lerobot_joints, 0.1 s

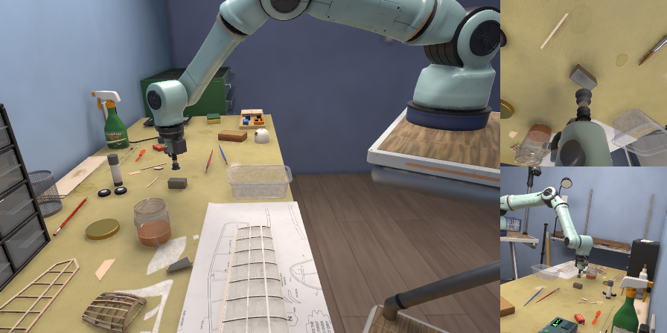R joints -43 70 -32 74 -137 -47 5, 860 285 60, 0 0 -100, -11 -99 0, 40. Camera 236 812 398, 53 -75 -39, -83 -56 -3
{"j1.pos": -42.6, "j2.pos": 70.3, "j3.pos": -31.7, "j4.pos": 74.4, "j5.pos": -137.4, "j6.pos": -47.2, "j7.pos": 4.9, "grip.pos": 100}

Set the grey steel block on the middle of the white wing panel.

{"j1.pos": -41.9, "j2.pos": 73.1, "j3.pos": -31.2, "j4.pos": 72.6, "j5.pos": -136.3, "j6.pos": -46.1, "j7.pos": 4.6, "grip.pos": 0}
